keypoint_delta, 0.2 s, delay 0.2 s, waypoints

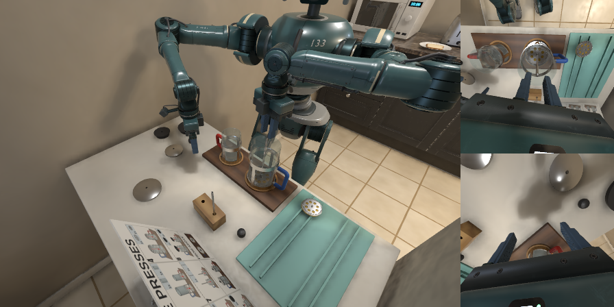R -140 513 611, 0 100 0, -23 0 97, 90. L 112 382 504, -1 100 -1, 53 0 -85, 25. Base. Camera 1424, 0 68 73, 100 0 0

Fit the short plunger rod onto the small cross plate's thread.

R500500500500501501499500501 L439480440523500516481500484 B500500500
